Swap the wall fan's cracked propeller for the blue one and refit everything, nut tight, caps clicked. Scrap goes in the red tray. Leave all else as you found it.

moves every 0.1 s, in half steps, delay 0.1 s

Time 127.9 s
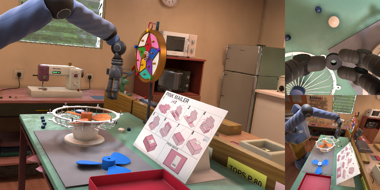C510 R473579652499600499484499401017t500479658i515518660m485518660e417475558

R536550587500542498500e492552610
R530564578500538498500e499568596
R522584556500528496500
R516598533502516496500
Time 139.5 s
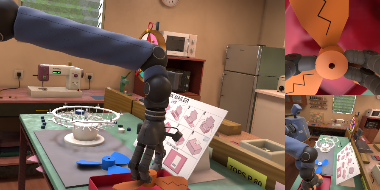C510 R517601466500600500454500411039t500466659i515527660m485528660e407496455

R512514499
R510532501
R502546500e519550491
R498548500e515554485
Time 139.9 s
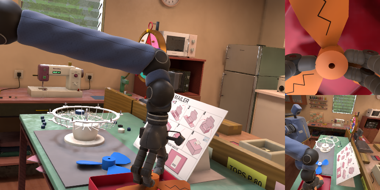C510 R519606465500600500454500411039t500466659i515527660m485528660e410501455

R496544500e513542491
R498530504e512526501
R496518504t500504499i500497499m500495498
R498506502t500501500i500499500m500498500
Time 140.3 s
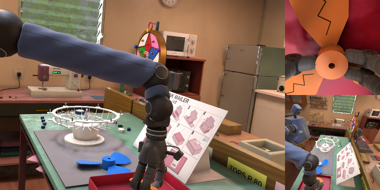C510 R519615465500600500454500411039t500466659i515527660m485528660e411506453

Rt500499500i500501500m500501500
Rt500498500i500502500m500502500
Rt500497500i500504500m500504500
Rt500496502i500505500m500505500
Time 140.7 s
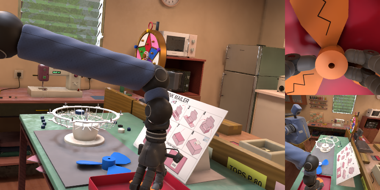C510 R519616465500600500454500411042t500464659i515528660m485530661e411506453

Rt500496504i500508503m500507503
Rt500499502
hold
hold
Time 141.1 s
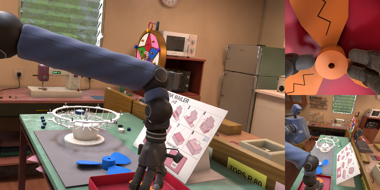C510 R519616465500600500454500411052t500461662i515536663m485536663e411506453

hold
R496496502
Rt500501500
R498494502
hold
R498494502
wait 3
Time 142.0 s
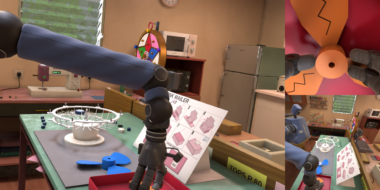C510 R519616465500600500454500411052t500462662i515536663m485537663e411506453

hold
R498484502t500499501i500501501
R496468502
R494442506500502500500
R487428515500506500500
R471440544500516500500
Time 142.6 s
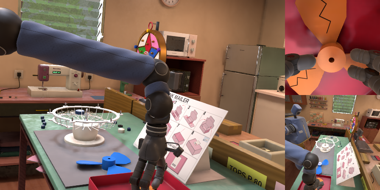C510 R519608466500600500453500412053t500462662i515537664m485537663e409502453

R452462573500526500500
R443480586500530502500e483492485
R439488590500532502500e489494489
R439496592500532502500e491500489
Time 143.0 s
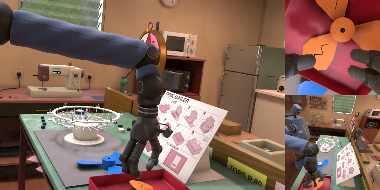C510 R511601478501600500440500420053t500462663i515537664m485537663e405499450

R441496592502532500500e495506490
R441498590502532500500e498506494
R439498590502532502500
R439500592502532502500
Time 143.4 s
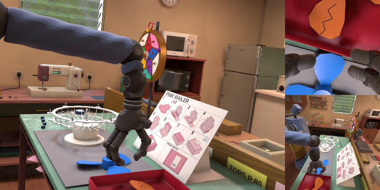C510 R497601499501600500421500439053t500462663i515537664m485537663e402498447

R441502592502532502500e507494513
R446508584500530502500e506478523
R452510575500526500500e508484521
R466514550502518500500e509504509
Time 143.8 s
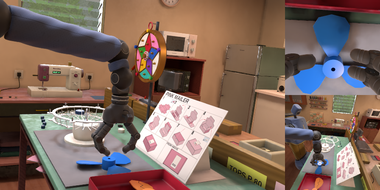C510 R487602516500600499410500456053t500462663i515537664m485537663e403495450

R480514529502510500500
R491510511502504502500
hold
R498496502
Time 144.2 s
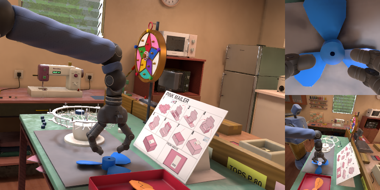C510 R482605523500600500406500465053t500462663i515537664m485537663e404495451

hold
hold
hold
R500508500
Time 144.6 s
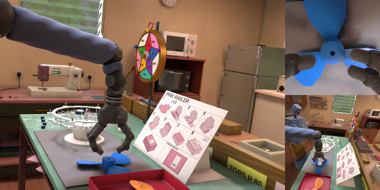C510 R482605523500600500406500465053t500462663i515537664m485537663e404495451

R502520498
R500534498
R500538500
R498532502
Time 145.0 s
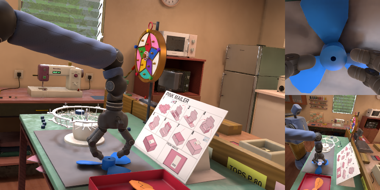C510 R483612522500600500406500465053t500462663i515537664m485537663e406499451

R498520502t500504497i500496496m500496497
R496508502t500506496i500495496m500495497
R496502502i500495497
R498500502t500502498i500496499m500496499
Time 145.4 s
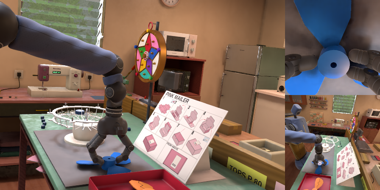C510 R483615522500600500406500465045t500466660i515533661m485533661e406501450

R498500502i500495500m500494500
Ri500499500
Rt500497502m500500499
Rt500500501i500499499m500500499
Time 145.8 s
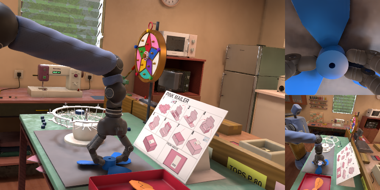C510 R483615523500600500406500465043t500465660i515531660m485530660e406501450

Rt500503500i500497499m500499499
Rt500504499i500496499m500497499
Ri500497499
R498494502t500505498i500494499m500494499
R498484502
R498468502e494486502
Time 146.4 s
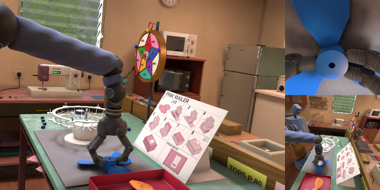C510 R483615522500600500406500465040t500466659i515528660m485528660e406501450

R498440502t500506497e488474503
R498412502e485464507
R496396502m500495498e483460509
R496390506e481450515
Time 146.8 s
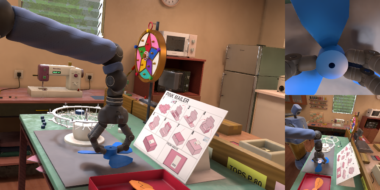C510 R483602522500600500406500465039t500467659i515528660m485528660e404496451

R491392517e478428530
R484394531498498500500e477426536
R474406548498494500500e479426545
R465422564500492500500e480430549
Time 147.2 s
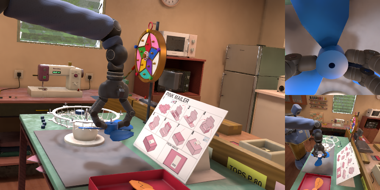C510 R480578528500600500407500463039t500467659i515528660m485528660e397478458

R458442579500490500500e490446547
R453462589500490502500e503470542
R453480595500488502500e513484541
R451492597500488500500e515488539
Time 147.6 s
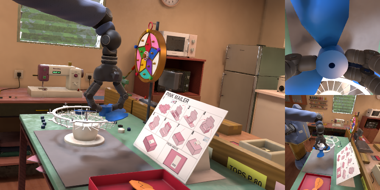C510 R472570544500600500410500457039t500467659i515528660m485528660e395469465

R449496596500488500500e517490541
R449496596502490500500e519492544
R450496599502490500500e519492546
R451496597502488500500e518492550
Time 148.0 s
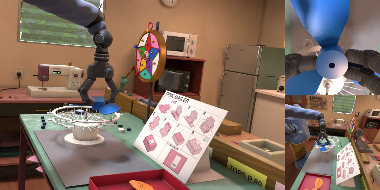C510 R462570564501600499413500450039t500467659i515528660m485528660e398466475

R449498596502488502500e520494552
R449500596502488502500e522496554
R453504591502490500500e522498552
R460508579502490500500e519500548
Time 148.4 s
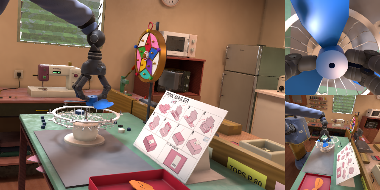C510 R452570584500600499418500442039t500467659i515528660m485528660e402463487

R472512554
R482514529t500505499i500494498
R491508509502498500500
hold
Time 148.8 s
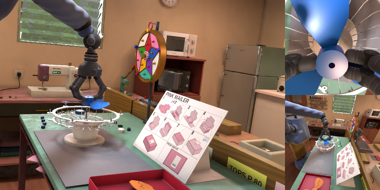C510 R447574594500600500420500439039t500466659i515528660m485528660e405463495

R498496502500500500500
hold
hold
R496504500
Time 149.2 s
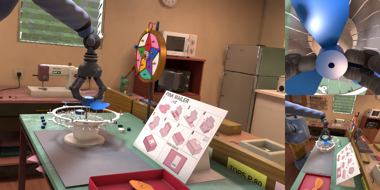C510 R447574594500600500421500439039t500466660i515528660m485527660e405463495

R494512500
R496518500
R498520502
R498520502
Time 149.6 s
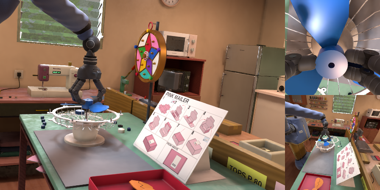C510 R447578594500600500421500439039t500466660i515528660m485527660e407465495

R496514502
R496510502
R496508502
R498504502
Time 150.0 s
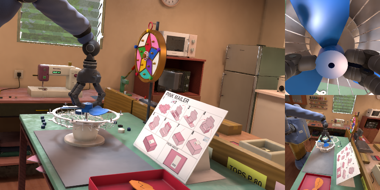C510 R447581594500600500421500439039t500466660i515528660m485527660e408467495

hold
hold
hold
R498504502
R498514502
